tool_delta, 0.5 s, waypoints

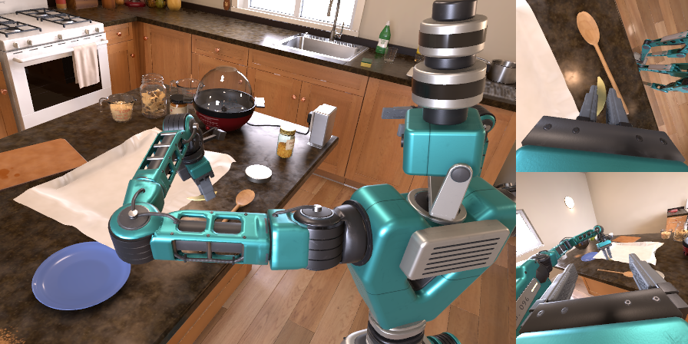R 364 366 866, -99 7 -8, -8 4 100, 94. L -77 594 837, 30 94 17, 50 0 -87, 20. Camera 700, 5 53 85, 100 -9 0

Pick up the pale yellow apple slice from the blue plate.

R500500500 L675459577487500537499
